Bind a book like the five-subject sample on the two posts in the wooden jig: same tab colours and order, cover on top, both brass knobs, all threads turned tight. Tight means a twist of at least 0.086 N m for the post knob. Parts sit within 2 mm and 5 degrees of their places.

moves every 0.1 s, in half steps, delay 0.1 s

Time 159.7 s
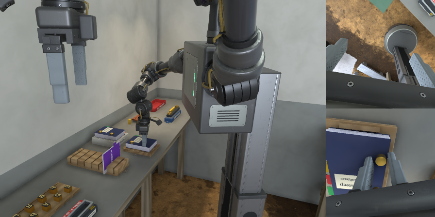C518 R473653556500600500518500402026e481562612 L460526355500600500491500600110e523459353

R500498500500380500500e496494500
R500500500500380500500
R500500500500378500500
R502500499500378500500
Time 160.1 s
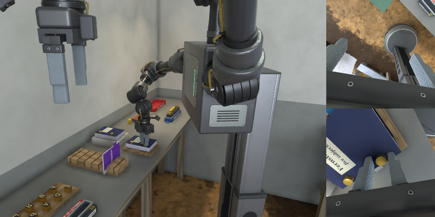C518 R473653556500600500584500445026e480561612 L460526355500600500491500600110e523459353

R500498500500378500500
R500500500500380500500e498496501
R500500500500380500500
R500500500500378500500
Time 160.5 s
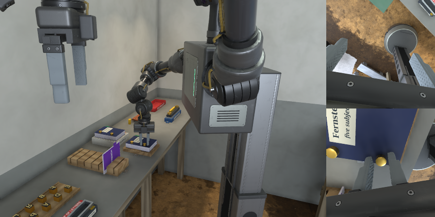C518 R473653556500600500599500514026e480561612 L460526355500600500491500600110e523459353

R500500500500380500500
R501500502500404500500
R500500500500448500500
Re495494498
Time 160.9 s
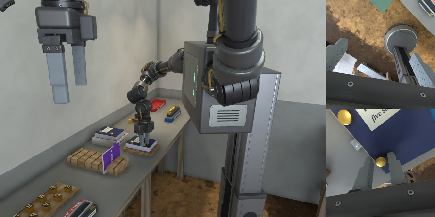C518 R473653556500600500564500577026e480561612 L460526355500600500491500600110e523459353

hold
R500500500500500500482
hold
hold
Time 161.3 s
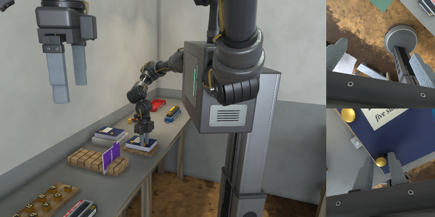C518 R473653556500600500563500578018e480560612 L460526355500600500491500600110e523459353

hold
hold
hold
R500500500500526500500
R500500500500568500500
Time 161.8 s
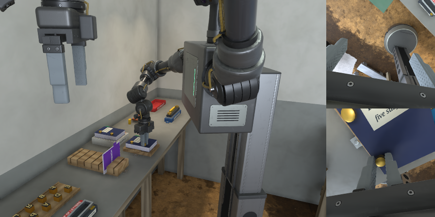C518 R473653556500600500567500574017e479560612 L460526355500600500491500600110e523459353

R500500500500604500500
R500500500500620500500
R500500500500622500500
R500500500500620500500e498498501
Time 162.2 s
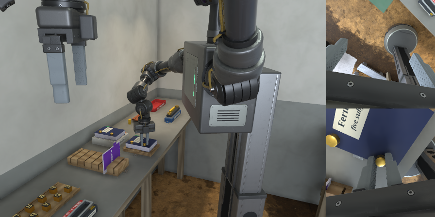C518 R473653556500600500600500509017e480561612 L460526355500600500491500600110e523459353

R500500500500620500500
R500500500500620500500
R500500500500622500500
R500500500500622500500
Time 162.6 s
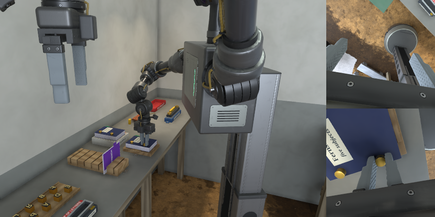C518 R473653556500600500576500435017e480561612 L460526355500600500491500600110e523459353

R498500501500622500500
R498500501500622500500e500498500
R498500501500622500500
R498500501501620502500
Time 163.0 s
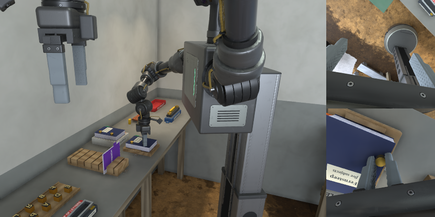C518 R473653556500600500514500401017e480562612 L460526355500600500491500600110e523459353

R498500501501620502500
R498500501500622500500
R498500501500620500500e498496501
R499500503500622500500
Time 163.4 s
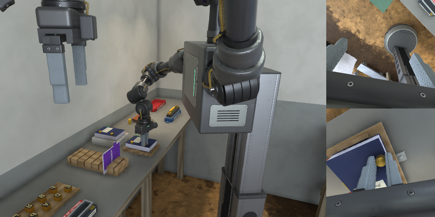C518 R473654556500600500431500428017e481562612 L460526355500600500491500600110e523459353

R499500503500622500500
R499500503500622500500
R499500503500620500500
R499500503502620499500
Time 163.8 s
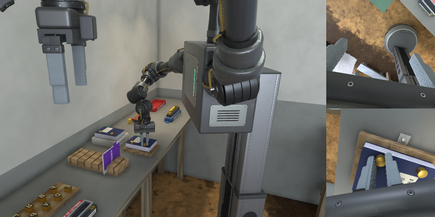C518 R473654556500600499400500491017e481562613 L460526355500600500491500600110e523459353

R499500503502622499500e495498498
R499500503500622500500
R501500502500620500500
R501500502500620500500
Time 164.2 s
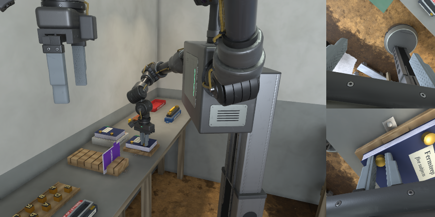C518 R473654556500600500432500574017e482562613 L460527355500600500491500600110e523459353

R501500502500622500500
R501500502500622500500
R501500502500596500500e497496499
R500500500500552500500
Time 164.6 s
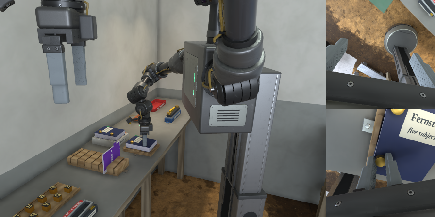C518 R473654556500600500503500600017e482563613 L460526355500600500491500600110e523459353

hold
R500500500500502500500
hold
hold
R500500500500500500510
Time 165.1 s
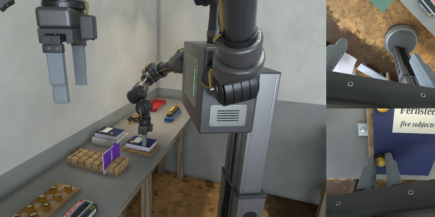C518 R473654556500600500511500599017e481562613 L460526355500600500491500600110e523459353

R500500500500500500509
hold
hold
R500498500500492500500
R500498500500454500500
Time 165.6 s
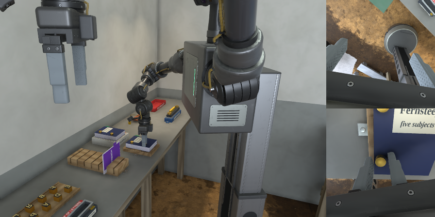C518 R473654556500600500510500599026e481562613 L460526355500600500491500600110e523459353

R500500500500412500500
R500500500500386500500
R500500500500380500500
R500500500500378500500
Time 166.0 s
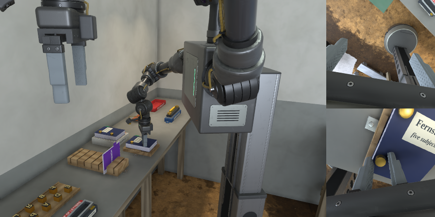C518 R473654556500600500464500593026e482562613 L460526355500600500491500600110e523459353

R503500501500380500500
R500500500500380500500e495496498
R500500500500378500500
R500500500501380502500
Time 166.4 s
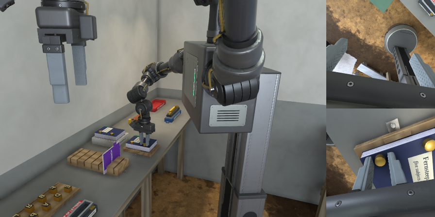C518 R473654556500600500404500528026e481562613 L460526355500600500491500600110e523459353

R503500501501380502500
R502500499500378500500
R500500500500378500500e494494496
R500500500500378500500
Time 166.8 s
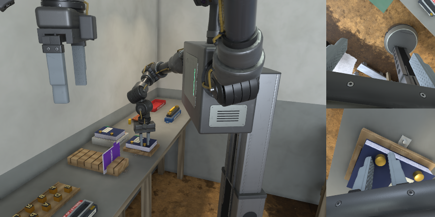C518 R473654556500600500414500449026e481562612 L460526355500600500491500600110e523459353

R500500500500380500500
R500500500500380500500
R500500500500380500500
R500498500500378500500
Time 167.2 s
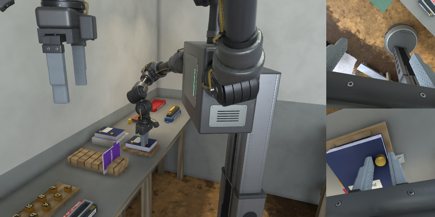C518 R473654556500600500468500405026e481562612 L460526355500600500491500600110e523459353

R500498500500380500500e496494500
R500500500500378500500
R500500500500378500500
R500500500500378500500
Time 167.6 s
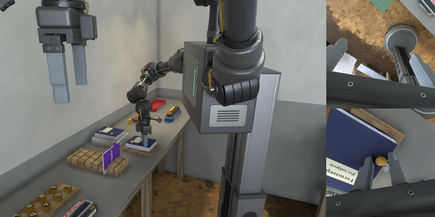C518 R473654556500600500555500417026e480561612 L460526355500600500491500600110e523459353

R500500500500378500500
R500500500500378500500
R500500500500378500500e498496501
R500500500500380500500
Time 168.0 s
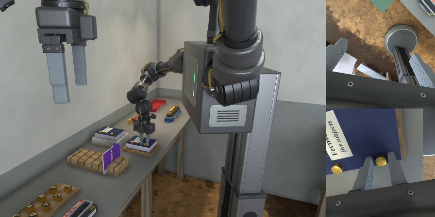C518 R473654556500600500599500484026e480561612 L460526355500600500491500600110e523459353

R500500500500380500500
R500500500500380500500
R500500500500386500500e498496501
R500500500500424500500
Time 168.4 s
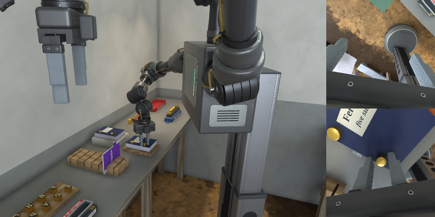C518 R473654556500600500580500560026e480561612 L460526355500600500491500600110e523459353

hold
R500500500500494500500
R500500500500500500482
hold
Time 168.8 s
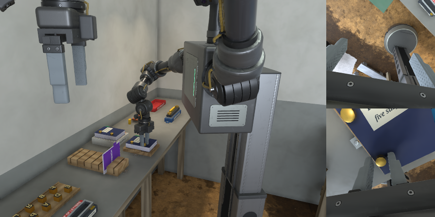C518 R473654556500600500563500577026e480560612 L460526355500600500491500600110e523459353

hold
hold
hold
hold
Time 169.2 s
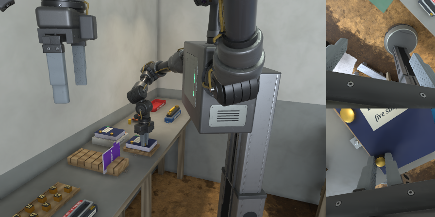C518 R473654556500600500564500577017e480560612 L460526355500600500491500600110e523459353

R500498500500508500500
R500498500500546500500
R500500500500588500500
R500500500500612500500
R500498500500620500500e498496501
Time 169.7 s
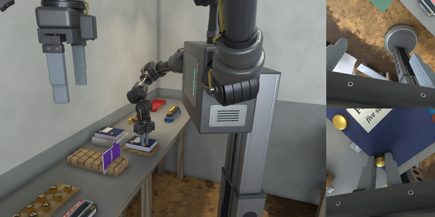C518 R473654556500600500588500548017e480561612 L460526355500600500491500600110e523459353

R500498500500620500500
R500500500500622500500
R500500500500622500500
R500500500500620500500
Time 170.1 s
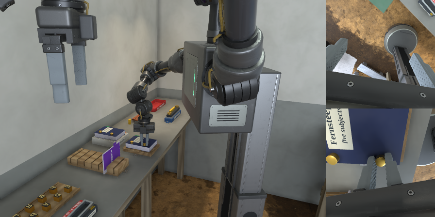C518 R473654556500600500595500470017e480561612 L460526355500600500491500600110e523459353

R500498500500620500500
R500500500500620500500e500500500
R498500501500622500500
R498498501501622502500
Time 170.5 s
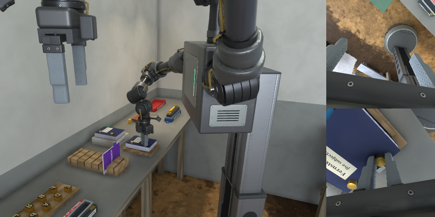C518 R473654556500600500552500415017e480562612 L460526355500600500491500600110e523459353

R498498501501622502500
R498500501501620502500e498498501
R498500501500620500500
R498500501500620500500
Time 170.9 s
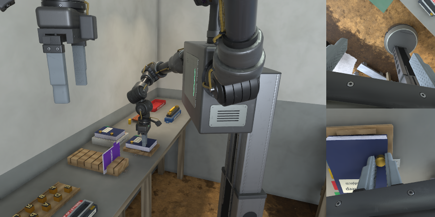C518 R473654556500600500474500404017e481562612 L460526355500600500491500600110e523459353

R498500501500622500500
R498500501500620500500
R498498501500620500500
R498498501500622500500e498496501
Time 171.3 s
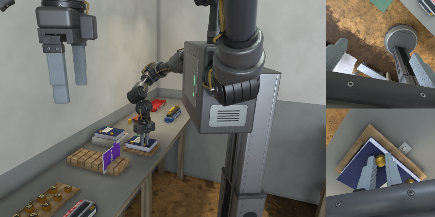C518 R473654556500600500408500461017e481562612 L460526355500600500491500600110e523459353

R498500501500622500500
R498500501500620500500
R501500502500622500500
R501498502500622500500
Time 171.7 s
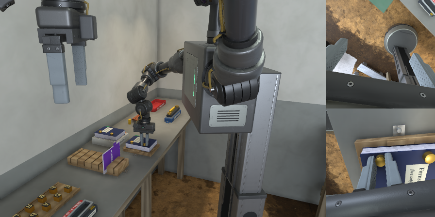C518 R473654556500600500405500531017e481562612 L460526355500600500491500600110e523459353

R501500502500620500500
R498500501500620500500e497498497
R500500500500622500500
R500498500500614500500
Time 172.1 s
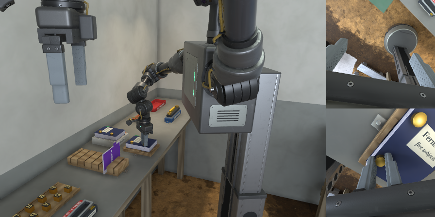C518 R473654556500600500467500594017e481563613 L460526355500600500491500600110e523459353

R500498500500576500500
R500498500500534500500
hold
hold
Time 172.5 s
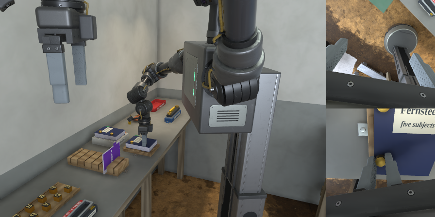C518 R473654556500600500511500599017e482563613 L460526355500600500491500600110e523459353

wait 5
R500498500500500500510
hold
hold
hold
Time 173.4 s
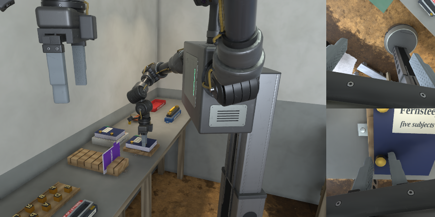C518 R473654556500600500511500599027e482563613 L460526355500600500491500600110e523459353

R502500499500476500500
R500500500500432500500
R500500500500396500500
R500500500500382500500
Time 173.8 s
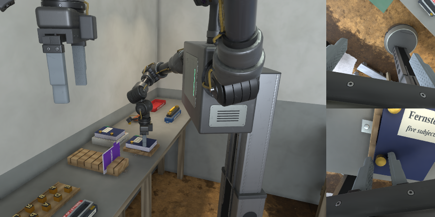C518 R473654556500600500483500599027e482563613 L460526355500600500491500600110e523459353

R502500499500380500500e495494498
R500500500500380500500
R500498500500380500500
R500500500500380500500
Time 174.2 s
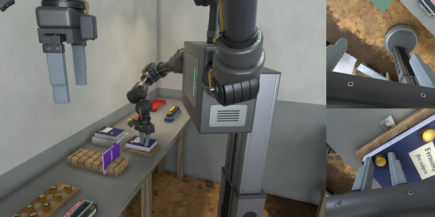C518 R473654556500600500417500556027e481562613 L460526355500600500491500600110e523459353

R500500500500382500500
R500500500501382502500
R500498500501380502500e495494498
R500500500500380500500
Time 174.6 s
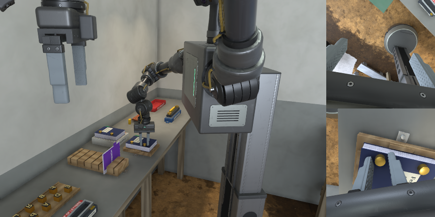C518 R473654556500600500405500470027e481562612 L460526355500600500491500600110e523459353

R500500500500380500500
R500500500500380500500
R500500500500382500500
R500500500500380500500
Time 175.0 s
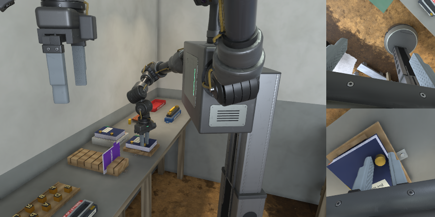C518 R473653556500600500447500415027e481562612 L460526355500600500491500600110e523459353

R500500500500380500500e496496500
R501500502500380500500
R500500500500380500500
R502500499500380500500
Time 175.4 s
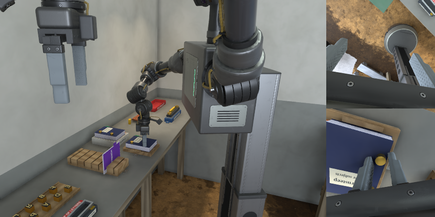C518 R473654556500600500534500406027e480561612 L460526355500600500491500600110e523459353

R500498500500382500500
R500498500500380500500e498494501
R500500500500404500500
R500500500500446500500
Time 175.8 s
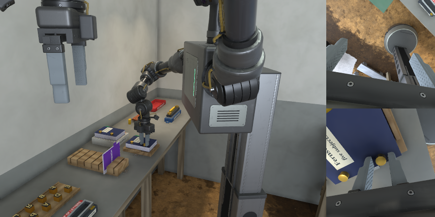C518 R473653556500600500589500455027e480561612 L460526355500600500491500600110e523459353

hold
hold
R500500500500502500481
hold
